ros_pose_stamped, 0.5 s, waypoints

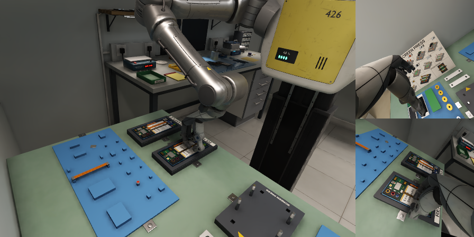R 461 -111 830, 16 22 -96, -4 -97 -23, 3, tips 17 37 123, 19 65 124, 7 47 80, -11 43 71. L 589 306 1112, 0 0 -100, -100 0 0, 104, tips 9 10 133, 25 -112 135, 7 -113 135, -11 -113 131. Base. Camera 850 219 1229, -60 -63 -50, -75 65 7
right_pose: {position: {x: 0.4615, y: -0.1115, z: 0.8298}, orientation: {x: -0.990, y: 0.030, z: -0.077, w: 0.116}}
right_gripper: {position: 0.0032}
right_thumb: {thumb_x: 0.0173, thumb_y: 0.0366, thumb_z: 0.1227}
right_index: {index_x: 0.0189, index_y: 0.0649, index_z: 0.1243}
right_middle: {middle_x: 0.0066, middle_y: 0.0470, middle_z: 0.0800}
right_ring: {ring_x: -0.0106, ring_y: 0.0433, ring_z: 0.0710}
left_pose: {position: {x: 0.5891, y: 0.3060, z: 1.1117}, orientation: {x: 0.707, y: -0.707, z: 0.000, w: 0.001}}
left_gripper: {position: 0.1037}
left_thumb: {thumb_x: 0.0088, thumb_y: 0.0099, thumb_z: 0.1331}
left_index: {index_x: 0.0249, index_y: -0.1125, index_z: 0.1349}
left_middle: {middle_x: 0.0065, middle_y: -0.1126, middle_z: 0.1353}
left_ring: {ring_x: -0.0114, ring_y: -0.1132, ring_z: 0.1313}
base: {forward: 0.0000, left: 0.0000, turn_left: 0.000}

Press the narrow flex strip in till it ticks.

right_pose: {position: {x: 0.4603, y: -0.1158, z: 0.8178}, orientation: {x: -0.990, y: 0.030, z: -0.077, w: 0.116}}
right_gripper: {position: 0.0033}
right_thumb: {thumb_x: 0.0170, thumb_y: 0.0370, thumb_z: 0.1227}
right_index: {index_x: 0.0178, index_y: 0.0656, index_z: 0.1239}
right_middle: {middle_x: 0.0066, middle_y: 0.0473, middle_z: 0.0799}
right_ring: {ring_x: -0.0106, ring_y: 0.0440, ring_z: 0.0705}
left_pose: {position: {x: 0.5892, y: 0.3059, z: 1.1116}, orientation: {x: 0.707, y: -0.707, z: -0.001, w: 0.001}}
base: {forward: 0.0000, left: 0.0002, turn_left: 0.000}
